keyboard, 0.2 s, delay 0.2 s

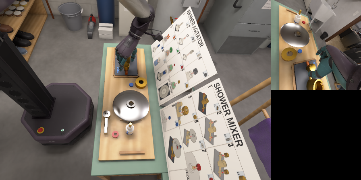R 8 575 511, -3 100 2, -63 0 -78, 48, tips 15 4 125, 15 89 126, 6 43 75, -10 41 66, -21 39 60. Base. Camera 668, 7 84 53, 100 -9 0

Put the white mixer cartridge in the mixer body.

> d1 r3 s23 i1 q14 j3 x25 thumb 0 5 0 index 0 -7 0
